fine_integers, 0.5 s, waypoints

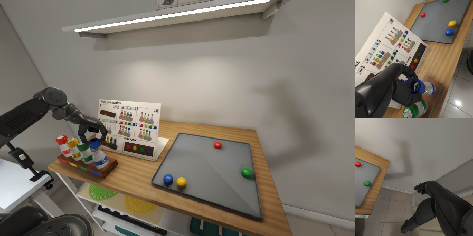R 447 -157 408, 0 0 -100, 100 0 0, 96, tips 15 -12 123, 21 106 124, 4 106 125, -13 107 122, -28 104 102. L 215 647 172, -21 4 -98, -96 20 22, 37, tips 16 -20 124, 24 -72 125, 7 -73 125, -10 -43 56, -22 -42 51. Base. Camera 121 61 512, 65 58 -49, 63 -77 -7
44715,-15715,40801,22222,22176,6,9600,1496,-1206,12306,2111,10566,12423,395,10634,12532,-1254,10670,12162,-2815,10437,10222,21519,64702,17248,18892,-23169,-2509,3714,1621,-2042,12442,2430,-7242,12540,659,-7270,12517,-1028,-4305,5571,-2184,-4160,5084,0,0,0

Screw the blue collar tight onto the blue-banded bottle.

44677,-15719,40819,22220,22176,23,9600,1492,-1200,12307,2113,10562,12425,393,10631,12533,-1256,10666,12164,-2816,10434,10224,20709,64847,16467,18872,-23141,-2504,2245,1861,-5343,11339,2176,-5425,12056,610,-5550,11924,-1041,-4332,5525,-2144,-4157,5094,11,-3,2
